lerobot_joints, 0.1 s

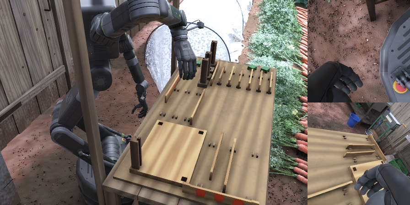R joints -31 130 29 131 88 -91 143, 339 -351 1052, -1 0 -100, 16 -99 0, 37, tips 15 20 125, 21 73 126, 4 73 126, -12 74 122, -28 75 109. L joints 22 20 -96 34 65 -25 28, 170 250 411, -65 5 -76, -76 8 65, 42, tips 15 -18 125, 21 -75 125, 4 -75 125, -12 -76 122, -27 -78 109. Torso joints 325. Base. Camera 22 -1408 1672, 13 81 -57, 99 -17 -1
{"right_j1.pos": -30.8, "right_j2.pos": 130.1, "right_j3.pos": 29.5, "right_j4.pos": 131.1, "right_j5.pos": 87.6, "right_j6.pos": -91.4, "right_j7.pos": 143.0, "right_grip.pos": 39, "right_thumb_x.pos": 15.1, "right_thumb_y.pos": 20.5, "right_thumb_z.pos": 124.5, "right_index_x.pos": 21.4, "right_index_y.pos": 73.1, "right_index_z.pos": 125.5, "right_middle_x.pos": 3.8, "right_middle_y.pos": 72.8, "right_middle_z.pos": 125.5, "right_ring_x.pos": -12.4, "right_ring_y.pos": 73.6, "right_ring_z.pos": 121.8, "right_little_x.pos": -28.0, "right_little_y.pos": 75.4, "right_little_z.pos": 109.2, "left_j1.pos": 22.0, "left_j2.pos": 19.8, "left_j3.pos": -95.8, "left_j4.pos": 33.7, "left_j5.pos": 64.5, "left_j6.pos": -24.9, "left_j7.pos": 28.3, "left_grip.pos": 43, "left_thumb_x.pos": 15.1, "left_thumb_y.pos": -18.3, "left_thumb_z.pos": 124.5, "left_index_x.pos": 21.0, "left_index_y.pos": -74.7, "left_index_z.pos": 125.2, "left_middle_x.pos": 4.1, "left_middle_y.pos": -75.3, "left_middle_z.pos": 125.3, "left_ring_x.pos": -12.4, "left_ring_y.pos": -75.9, "left_ring_z.pos": 121.7, "left_little_x.pos": -27.3, "left_little_y.pos": -77.7, "left_little_z.pos": 109.0, "t1.pos": 325.3, "forward.pos": 0.0, "left.pos": 0.0, "turn_left.pos": 0.0}

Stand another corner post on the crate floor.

{"right_j1.pos": -38.3, "right_j2.pos": 135.4, "right_j3.pos": 38.3, "right_j4.pos": 128.5, "right_j5.pos": 84.1, "right_j6.pos": -87.6, "right_j7.pos": 136.4, "right_grip.pos": 39, "right_thumb_x.pos": 15.2, "right_thumb_y.pos": 20.3, "right_thumb_z.pos": 124.5, "right_index_x.pos": 21.5, "right_index_y.pos": 73.2, "right_index_z.pos": 125.5, "right_middle_x.pos": 3.9, "right_middle_y.pos": 72.2, "right_middle_z.pos": 125.5, "right_ring_x.pos": -12.3, "right_ring_y.pos": 72.9, "right_ring_z.pos": 121.7, "right_little_x.pos": -27.9, "right_little_y.pos": 74.8, "right_little_z.pos": 109.2, "left_j1.pos": 22.0, "left_j2.pos": 19.8, "left_j3.pos": -95.7, "left_j4.pos": 33.6, "left_j5.pos": 64.6, "left_j6.pos": -24.9, "left_j7.pos": 28.2, "left_grip.pos": 43, "left_thumb_x.pos": 14.7, "left_thumb_y.pos": -18.3, "left_thumb_z.pos": 124.0, "left_index_x.pos": 20.9, "left_index_y.pos": -74.9, "left_index_z.pos": 125.2, "left_middle_x.pos": 4.1, "left_middle_y.pos": -75.2, "left_middle_z.pos": 125.4, "left_ring_x.pos": -12.4, "left_ring_y.pos": -75.7, "left_ring_z.pos": 121.7, "left_little_x.pos": -27.0, "left_little_y.pos": -77.3, "left_little_z.pos": 108.9, "t1.pos": 325.6, "forward.pos": 0.0, "left.pos": 0.1, "turn_left.pos": 0.0}
